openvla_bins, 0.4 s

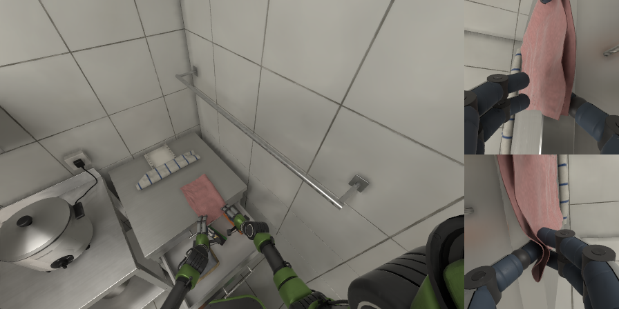R -36 281 973, -67 -41 62, -11 -77 -63, 0, tips 0 -6 146, 12 4 148, -12 5 147. L -136 326 935, -4 -62 78, 13 78 62, 21, tips 0 19 145, 12 -20 146, -12 -18 146. Base. Head -8 48. Camera 1195, 0 -67 -74

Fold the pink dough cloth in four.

128 128 128 128 128 128 1 128 128 128 128 128 128 128 128 128 129 130 128 128 128 128 18 128 124 128 128 132 128 128 132 128 128 128 128 128 128
